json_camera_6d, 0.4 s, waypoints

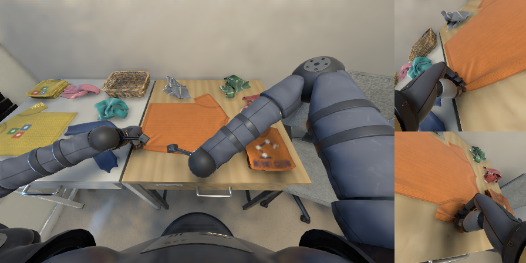R 38 116 559, -1 61 79, 38 -73 57, 0, tips 15 39 124, 22 51 126, 5 50 125, -12 47 122, -28 49 110. L -246 57 605, 0 61 79, 0 79 -61, 0, tips 15 -39 125, 20 -53 126, 4 -49 125, -13 -47 122, -28 -49 110. Base. Head 0 52. Camera 1328, 0 -62 -79
{"right": {"position": [0.038, 0.116, 0.559], "rotation": [-0.925, -0.305, 0.227, 0.381, -0.727, 0.571], "gripper": 0.000, "thumb": [0.015, 0.039, 0.124], "index": [0.022, 0.051, 0.126], "middle": [0.005, 0.050, 0.125], "ring": [-0.012, 0.047, 0.122], "little": [-0.028, 0.049, 0.110]}, "left": {"position": [-0.246, 0.057, 0.605], "rotation": [1.000, 0.000, -0.001, 0.000, 0.791, -0.612], "gripper": 0.000, "thumb": [0.015, -0.039, 0.125], "index": [0.020, -0.053, 0.126], "middle": [0.004, -0.049, 0.125], "ring": [-0.013, -0.047, 0.122], "little": [-0.028, -0.049, 0.110]}, "base": [0.000, 0.000, 0.000], "head": [0.001, 0.909]}

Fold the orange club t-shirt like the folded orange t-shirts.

{"right": {"position": [0.038, 0.101, 0.548], "rotation": [-0.945, -0.256, 0.201, 0.326, -0.730, 0.601], "gripper": 0.000, "thumb": [0.020, 0.076, 0.104], "index": [0.018, 0.029, 0.116], "middle": [0.005, 0.039, 0.119], "ring": [-0.012, 0.048, 0.122], "little": [-0.028, 0.050, 0.110]}, "left": {"position": [-0.247, 0.053, 0.602], "rotation": [1.000, 0.006, -0.007, -0.009, 0.773, -0.634], "gripper": 0.000, "thumb": [0.021, -0.080, 0.103], "index": [0.019, -0.030, 0.115], "middle": [0.005, -0.040, 0.120], "ring": [-0.013, -0.047, 0.122], "little": [-0.028, -0.050, 0.110]}, "base": [0.000, 0.000, 0.000], "head": [-0.001, 0.908]}
